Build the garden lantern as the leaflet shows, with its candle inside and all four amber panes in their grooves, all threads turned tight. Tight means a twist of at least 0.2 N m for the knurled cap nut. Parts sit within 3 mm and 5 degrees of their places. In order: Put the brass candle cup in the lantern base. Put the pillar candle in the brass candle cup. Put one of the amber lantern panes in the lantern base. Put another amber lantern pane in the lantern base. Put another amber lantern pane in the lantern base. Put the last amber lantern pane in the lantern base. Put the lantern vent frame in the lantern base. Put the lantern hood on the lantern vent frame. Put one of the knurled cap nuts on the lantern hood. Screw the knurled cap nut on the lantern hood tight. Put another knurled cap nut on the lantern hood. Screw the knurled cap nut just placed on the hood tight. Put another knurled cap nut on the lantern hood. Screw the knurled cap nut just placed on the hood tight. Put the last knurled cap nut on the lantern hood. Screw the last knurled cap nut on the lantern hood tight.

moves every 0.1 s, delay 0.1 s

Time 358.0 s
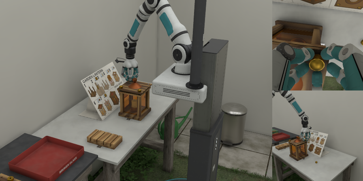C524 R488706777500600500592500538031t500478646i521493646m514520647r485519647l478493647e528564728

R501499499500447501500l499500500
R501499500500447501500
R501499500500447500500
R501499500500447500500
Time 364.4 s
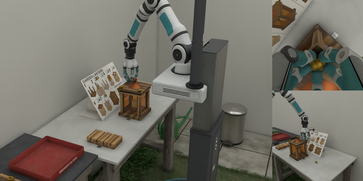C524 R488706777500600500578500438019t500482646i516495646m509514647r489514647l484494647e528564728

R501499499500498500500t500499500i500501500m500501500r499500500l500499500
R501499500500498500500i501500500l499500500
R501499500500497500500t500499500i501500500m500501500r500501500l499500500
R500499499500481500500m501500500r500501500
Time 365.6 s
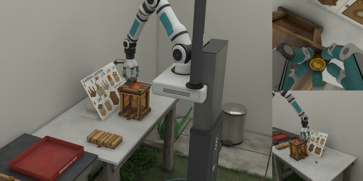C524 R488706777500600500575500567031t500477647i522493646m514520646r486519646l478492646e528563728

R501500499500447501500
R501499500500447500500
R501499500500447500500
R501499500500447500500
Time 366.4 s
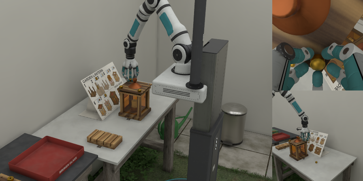C524 R488706777500600500432500573031t500477647i522493646m514520646r486519646l478493646e528563728

R501499500500447500500
R501500499500447500500
R501500499500447500500
R501499499500447500500
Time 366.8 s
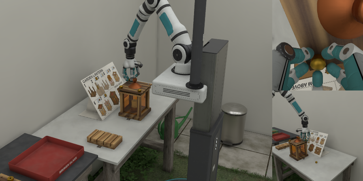C524 R488706777500600500400500502031t500477647i522493646m514520646r486519646l478493646e528564728

R501499500500447501500
R501499500500447501500
R501499500500447500500
R501499499501447500500
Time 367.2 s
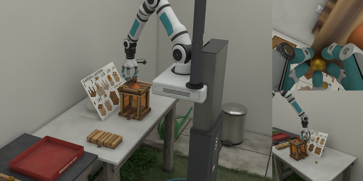C524 R488706777500600499428499430031t500477647i522493646m514520646r486519646l478493646e528564728

R501499499501447500500
R501499499500448500500
R500499500500448500500
R501499500500447500500
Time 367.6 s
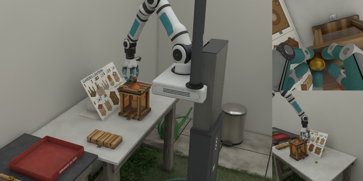C524 R488706777500600500499500400031t500477647i522493646m514520646r486519646l478493646e528563728

R501499500500457500500
R501499500500478501500
hold
R501499499500499500500
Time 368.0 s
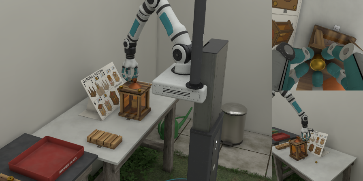C524 R488706777500600500547500412031t500477647i522493646m514520646r486519646l478493646e528563728

hold
hold
R501500500500501500500t500503500i497500500m499498500r502498500l502501500
R501500500500505500500t500507500i494501500m497495500r504495500l506502500
R501499500500524500500t500505500i491503500m495492500r505492500l509503500
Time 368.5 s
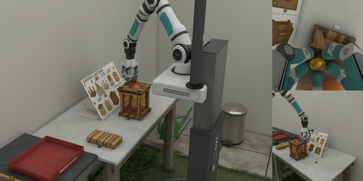C524 R488706777500600500547500412030t500477647i522493646m514519646r486519646l478493646e528564728

R501499499500543500500t500505500i496502500m497496500r503496500l504501500
R501499499500551500500t500501500i495502500m499500500r500499500l501500500
R501500500500553500500t500505498i495502497m496496497r503495497l505502497
R501500500500553500500t500509495i489504493m492491493r507490493l511504493
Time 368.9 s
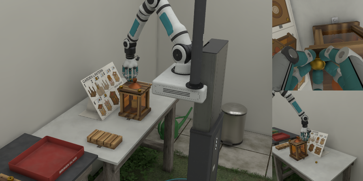C524 R488706777500600500496500400022t500482647i517494647m512515647r489515647l482494647e528563728

R501500499500553500500t500512493i485505490m490487490r510486490l516505490
R501499499500553500500t500511494m490487491l515505492
R501499499500553500500m490488492
R501499500500553500500i486504492
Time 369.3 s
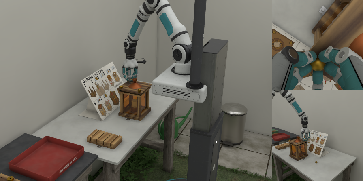C524 R488706777500600500426500433019t500483646i516495646m511514646r490514646l484494646e528564728

R501499500500553500500l513505492
R500499500500553500500
R500499500500553500500
R500499500500553500500
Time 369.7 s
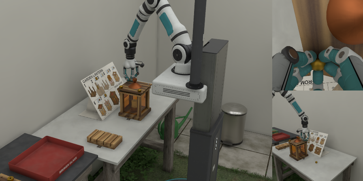C524 R488706777500600500400500506019t500483646i516495646m511514646r490514646l484494646e528564728

R501499500500553500500
R501499500500553500500m490489492r508487492
R501499500500553500500
R501499500500553500500
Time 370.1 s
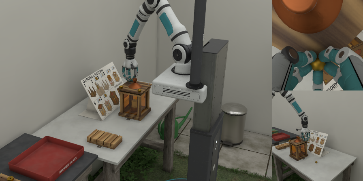C524 R488706777500600500435501576019t500483646i516495646m511514646r490514646l484494646e528564728

R501499500500554500500
R501499500500554500500
R501499500501553500500
R501499500501553500500
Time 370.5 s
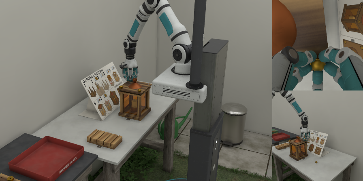C524 R488706777500600499509501600019t500483646i516495646m511514646r490514646l484494646e528564729

R501499500500553500500
R501499500500553500500
R501499500500553500500
R501499500500553500500
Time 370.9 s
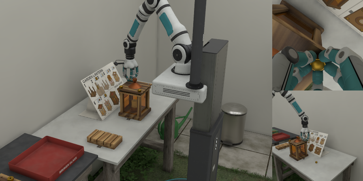C524 R488706777500600500577500564019t500483646i516495646m511514646r490514646l484494646e528564728

R502499500500553500500
R502499500500553500500m489489492l513506493
R502499500500553500500
R501499500500553500500
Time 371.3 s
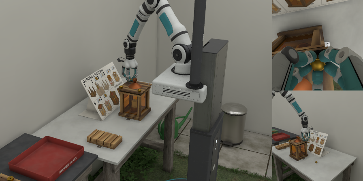C524 R487706777500600499599500489019t500483646i516495646m511514646r490514646l484494646e528564729

R501499499500539500500
R501499499500518500500
hold
hold
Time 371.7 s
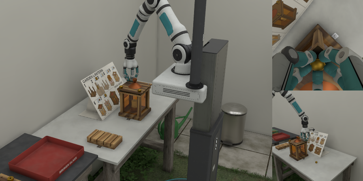C524 R488706777500600499579500439019t500483646i516495646m511515646r490514646l484494646e528564729

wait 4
Rt500507496i490503495m493492495r506491495l509505495
R501499499500499500500t500502499i497501499m498498499r502497499l503501499
R501499498500498500500t500499500i501500500m500501500r500501500l499500500
R501499499501495500500
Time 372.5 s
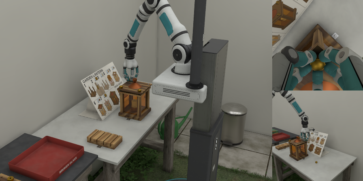C524 R488706777500600499579500439020t500483646i516495646m511515646r489515647l483494646e528564729

R501499499500478500500i500500499m500501499r499501499
R501499499500459500500t500499499i500500499l499500499
R501499499500450500500t500497500i502498500m502503500r498503500l497499500
R501499499500449500500t500494499i504497499m503504500r497504500l495499499
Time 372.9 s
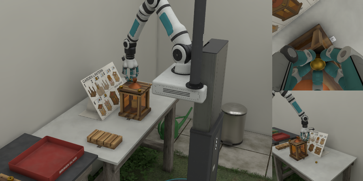C524 R488706777500600500595500468023t500481647i519495647m511516646r488516646l482494646e528564728

R501499500500449500500t500494500i505497500m502503501l496499501
R501499500500449501500t500497500i503499500
R501499500500448501500
R501499500500448500500t500501500
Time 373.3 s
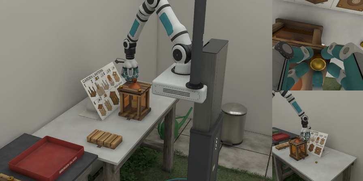C524 R488706777500600500591500543032t500475646i523492646m514520646r486519646l478492647e528564728

R501499500500449500500
R501500500500449500500
R501500499500449500500
R501499499500449500500
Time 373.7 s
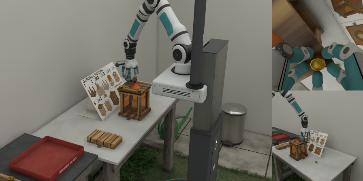C524 R488706777500600500535500594032t500476646i523492646m514520647r486520646l477492647e528564728

R501499500500449500500
R501499500500448500500
R501499500500448500500
R501499499500449500500
